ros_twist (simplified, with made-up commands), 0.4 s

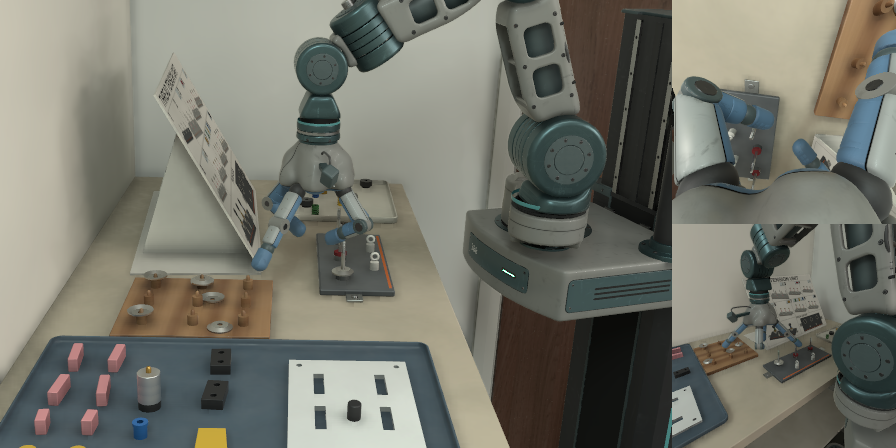R 476 53 69, 0 0 -100, 58 -82 0, 37, tips 0 -28 127, 124 0 138, 0 28 127, -124 0 138. Base. Camera 872 1170 504, -34 -89 -32, -94 34 4

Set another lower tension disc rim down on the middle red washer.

twist: {linear: {x: 0.227, y: 0.000, z: 0.005}, angular: {x: -0.01, y: 0.00, z: -0.26}}
gripper: {position: 0.038}
thumb: {thumb_x: 0.000, thumb_y: 0.000, thumb_z: 0.000}
index: {index_x: 0.000, index_y: 0.000, index_z: 0.000}
middle: {middle_x: 0.000, middle_y: 0.000, middle_z: 0.000}
ring: {ring_x: 0.000, ring_y: 0.000, ring_z: 0.000}
cmd_vel: {linear: {x: 0.000, y: 0.000}, angular: {z: 0.000}}
